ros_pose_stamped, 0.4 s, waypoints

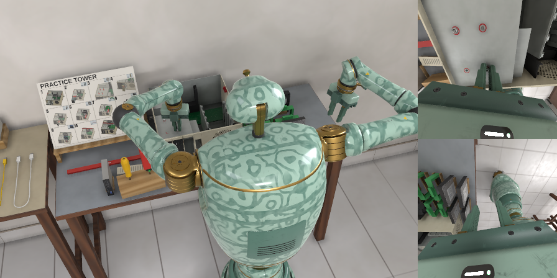R 323 -389 1081, -6 20 -98, -94 -33 -1, 38. L 548 207 957, 0 0 -100, -28 -96 0, 8. Base. Camera -829 280 2238, 70 -10 -70, -20 -98 -6
right_pose: {position: {x: 0.3225, y: -0.3885, z: 1.0810}, orientation: {x: -0.812, y: 0.574, z: 0.081, w: 0.065}}
right_gripper: {position: 0.0377}
left_pose: {position: {x: 0.5480, y: 0.2070, z: 0.9567}, orientation: {x: 0.990, y: -0.142, z: 0.000, w: 0.000}}
left_gripper: {position: 0.0077}
base: {forward: 0.0000, left: 0.0000, turn_left: 0.000}

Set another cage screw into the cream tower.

right_pose: {position: {x: 0.3228, y: -0.3886, z: 1.0809}, orientation: {x: -0.812, y: 0.574, z: 0.081, w: 0.064}}
left_pose: {position: {x: 0.5483, y: 0.2071, z: 0.9560}, orientation: {x: 0.990, y: -0.142, z: 0.000, w: 0.001}}
left_gripper: {position: 0.0177}
